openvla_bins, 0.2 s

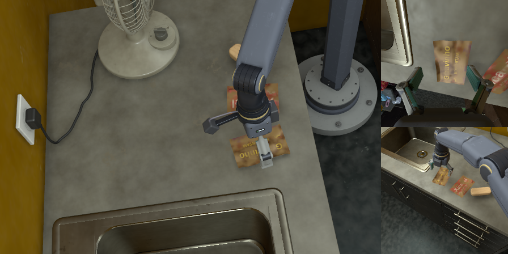R 149 42 1255, 18 57 80, -24 -76 60, 92. Camera 1171, -14 -46 -88

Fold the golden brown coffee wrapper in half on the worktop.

121 119 129 148 122 128 255
